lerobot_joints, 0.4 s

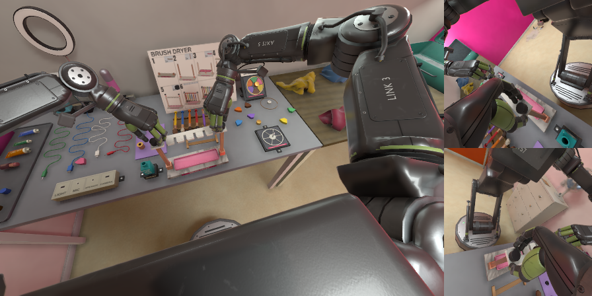R joints 107 29 -120 79 -33 79 76, 449 -117 225, 0 -1 -100, -75 67 -1, 35, tips 14 22 124, 24 72 125, 6 73 125, -10 41 60, -22 41 54. L joints 93 43 -96 93 128 -72 -72, 439 126 226, 0 -1 -100, 41 91 -1, 34, tips 15 -22 125, 24 -71 126, 6 -70 125, -10 -40 60, -21 -40 54. Torso joints 448. Base. Head -16 56. Camera 92 -17 624, 53 -15 -83, -27 -96 0
{"right_j1.pos": 107.4, "right_j2.pos": 28.6, "right_j3.pos": -119.7, "right_j4.pos": 79.3, "right_j5.pos": -33.1, "right_j6.pos": 79.4, "right_j7.pos": 76.3, "right_grip.pos": 37, "right_thumb_x.pos": 14.2, "right_thumb_y.pos": 21.9, "right_thumb_z.pos": 123.6, "right_index_x.pos": 23.8, "right_index_y.pos": 71.8, "right_index_z.pos": 124.9, "right_middle_x.pos": 5.7, "right_middle_y.pos": 72.9, "right_middle_z.pos": 125.4, "right_ring_x.pos": -9.8, "right_ring_y.pos": 40.5, "right_ring_z.pos": 59.8, "right_little_x.pos": -21.7, "right_little_y.pos": 40.6, "right_little_z.pos": 53.8, "left_j1.pos": 93.4, "left_j2.pos": 43.4, "left_j3.pos": -95.6, "left_j4.pos": 92.5, "left_j5.pos": 127.6, "left_j6.pos": -72.1, "left_j7.pos": -72.0, "left_grip.pos": 35, "left_thumb_x.pos": 14.9, "left_thumb_y.pos": -21.8, "left_thumb_z.pos": 124.6, "left_index_x.pos": 23.8, "left_index_y.pos": -70.8, "left_index_z.pos": 125.5, "left_middle_x.pos": 6.0, "left_middle_y.pos": -70.1, "left_middle_z.pos": 125.4, "left_ring_x.pos": -9.8, "left_ring_y.pos": -40.2, "left_ring_z.pos": 60.0, "left_little_x.pos": -21.3, "left_little_y.pos": -39.6, "left_little_z.pos": 54.3, "t1.pos": 447.5, "forward.pos": 0.0, "left.pos": 0.0, "turn_left.pos": 0.0, "pan.pos": -15.6, "tilt.pos": 56.4}

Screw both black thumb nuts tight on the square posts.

{"right_j1.pos": 113.8, "right_j2.pos": 38.0, "right_j3.pos": -126.2, "right_j4.pos": 93.6, "right_j5.pos": -32.6, "right_j6.pos": 54.7, "right_j7.pos": 102.7, "right_grip.pos": 36, "right_thumb_x.pos": 15.0, "right_thumb_y.pos": 21.7, "right_thumb_z.pos": 124.3, "right_index_x.pos": 23.5, "right_index_y.pos": 71.2, "right_index_z.pos": 125.5, "right_middle_x.pos": 6.1, "right_middle_y.pos": 71.9, "right_middle_z.pos": 125.3, "right_ring_x.pos": -9.8, "right_ring_y.pos": 40.4, "right_ring_z.pos": 65.2, "right_little_x.pos": -21.5, "right_little_y.pos": 39.9, "right_little_z.pos": 57.8, "left_j1.pos": 91.4, "left_j2.pos": 34.5, "left_j3.pos": -93.1, "left_j4.pos": 82.2, "left_j5.pos": 128.6, "left_j6.pos": -89.9, "left_j7.pos": -94.0, "left_grip.pos": 36, "left_thumb_x.pos": 15.1, "left_thumb_y.pos": -21.2, "left_thumb_z.pos": 124.6, "left_index_x.pos": 24.0, "left_index_y.pos": -70.9, "left_index_z.pos": 125.5, "left_middle_x.pos": 6.0, "left_middle_y.pos": -70.9, "left_middle_z.pos": 124.9, "left_ring_x.pos": -9.9, "left_ring_y.pos": -40.2, "left_ring_z.pos": 65.5, "left_little_x.pos": -21.4, "left_little_y.pos": -39.0, "left_little_z.pos": 59.0, "t1.pos": 447.6, "forward.pos": 0.0, "left.pos": 0.1, "turn_left.pos": 0.0, "pan.pos": -15.6, "tilt.pos": 56.4}
